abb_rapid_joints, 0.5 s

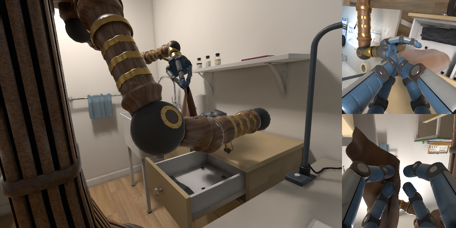R joints 86 33 -98 91 107 -98 -141, 454 -160 276, -33 91 -25, -72 -7 68, 30, tips 0 -25 179, 24 0 179, 0 24 179, -24 0 179. L joints 42 77 -96 123 -79 54 -143, 469 -86 482, -25 -66 -71, -83 52 -19, 0, tips 0 6 182, 11 -3 184, 2 -13 184, -12 0 182. Torso joints 463. Base. Camera 0 -781 494, 48 86 -18, 86 -50 -7
T_ROB_R: MoveAbsJ [86.3,32.6,-98.0,91.2,107.2,-97.6,-140.6], vmax, fine, tool0;
T_ROB_R: g_MoveTo 29.5;
T_ROB_R: Set_thumb [0.0,-24.8,178.7];
T_ROB_R: Set_index [24.5,0.0,178.8];
T_ROB_R: Set_middle [0.0,24.3,178.6];
T_ROB_R: Set_ring [-24.2,0.0,178.8];
T_ROB_L: MoveAbsJ [42.0,76.8,-96.2,122.6,-79.2,54.2,-143.3], vmax, fine, tool0;
T_ROB_L: g_MoveTo 0.0;
T_ROB_L: Set_thumb [0.0,6.4,181.7];
T_ROB_L: Set_index [11.3,-2.7,184.2];
T_ROB_L: Set_middle [1.7,-13.0,183.8];
T_ROB_L: Set_ring [-12.0,-0.4,182.1];
Set_torso [462.8];
Set_base [0.0,0.0,0.0];

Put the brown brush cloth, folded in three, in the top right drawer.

T_ROB_R: g_MoveTo 14.7;
T_ROB_R: Set_thumb [0.0,-16.0,178.8];
T_ROB_R: Set_index [16.1,0.0,179.0];
T_ROB_R: Set_middle [0.0,16.7,178.8];
T_ROB_R: Set_ring [-16.0,0.0,179.0];
T_ROB_L: MoveAbsJ [42.1,76.8,-96.2,122.6,-79.2,54.2,-143.4], vmax, fine, tool0;
T_ROB_L: Set_thumb [0.0,-10.7,172.2];
T_ROB_L: Set_index [-17.8,0.2,168.1];
T_ROB_L: Set_middle [0.0,15.2,167.2];
T_ROB_L: Set_ring [13.1,0.1,166.3];
